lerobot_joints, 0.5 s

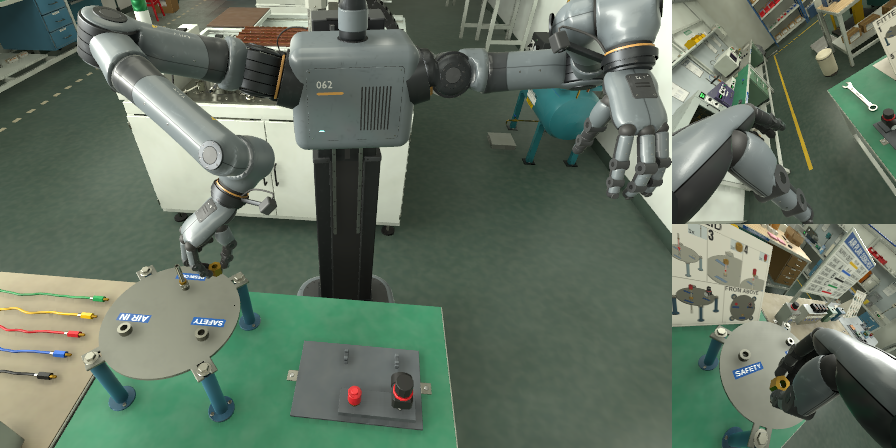R joints 109 86 -112 122 -109 87 -60, 465 -291 258, 0 0 -100, 44 -90 0, 15, tips 17 29 123, 25 61 124, 6 60 125, -14 43 56. L joints 19 92 14 125 87 -87 40, 498 340 471, 0 0 -100, -100 0 0, 96, tips 17 13 122, 29 -106 123, 6 -107 125, -18 -107 121. Torso joints 716. Base. Camera 989 -85 802, -76 3 -65, 5 100 -1
{"right_j1.pos": 109.2, "right_j2.pos": 86.2, "right_j3.pos": -111.6, "right_j4.pos": 121.9, "right_j5.pos": -108.6, "right_j6.pos": 86.9, "right_j7.pos": -60.0, "right_grip.pos": 16, "right_thumb_x.pos": 16.5, "right_thumb_y.pos": 29.1, "right_thumb_z.pos": 123.1, "right_index_x.pos": 24.8, "right_index_y.pos": 61.4, "right_index_z.pos": 124.2, "right_middle_x.pos": 5.6, "right_middle_y.pos": 60.2, "right_middle_z.pos": 124.7, "right_ring_x.pos": -13.5, "right_ring_y.pos": 42.6, "right_ring_z.pos": 56.4, "left_j1.pos": 19.5, "left_j2.pos": 91.6, "left_j3.pos": 14.0, "left_j4.pos": 124.6, "left_j5.pos": 86.7, "left_j6.pos": -87.1, "left_j7.pos": 40.3, "left_grip.pos": 100, "left_thumb_x.pos": 16.9, "left_thumb_y.pos": 12.6, "left_thumb_z.pos": 122.0, "left_index_x.pos": 29.1, "left_index_y.pos": -106.0, "left_index_z.pos": 123.5, "left_middle_x.pos": 5.6, "left_middle_y.pos": -106.9, "left_middle_z.pos": 124.6, "left_ring_x.pos": -18.0, "left_ring_y.pos": -107.0, "left_ring_z.pos": 121.0, "t1.pos": 716.0, "forward.pos": 0.0, "left.pos": 0.0, "turn_left.pos": 0.0}

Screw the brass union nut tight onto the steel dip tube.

{"right_j1.pos": 110.0, "right_j2.pos": 106.5, "right_j3.pos": -116.1, "right_j4.pos": 127.8, "right_j5.pos": -116.3, "right_j6.pos": 83.9, "right_j7.pos": -72.5, "right_grip.pos": 1, "right_thumb_x.pos": 18.5, "right_thumb_y.pos": 48.3, "right_thumb_z.pos": 117.0, "right_index_x.pos": 23.9, "right_index_y.pos": 53.5, "right_index_z.pos": 121.7, "right_middle_x.pos": 5.6, "right_middle_y.pos": 49.8, "right_middle_z.pos": 120.2, "right_ring_x.pos": -13.4, "right_ring_y.pos": 42.3, "right_ring_z.pos": 56.1, "left_j1.pos": 19.6, "left_j2.pos": 91.6, "left_j3.pos": 13.8, "left_j4.pos": 124.4, "left_j5.pos": 86.6, "left_j6.pos": -87.0, "left_j7.pos": 40.2, "left_grip.pos": 100, "left_thumb_x.pos": 16.8, "left_thumb_y.pos": 12.6, "left_thumb_z.pos": 122.0, "left_index_x.pos": 29.1, "left_index_y.pos": -106.0, "left_index_z.pos": 123.5, "left_middle_x.pos": 5.6, "left_middle_y.pos": -106.9, "left_middle_z.pos": 124.6, "left_ring_x.pos": -18.0, "left_ring_y.pos": -107.0, "left_ring_z.pos": 121.0, "t1.pos": 715.9, "forward.pos": 0.0, "left.pos": 0.0, "turn_left.pos": 0.0}
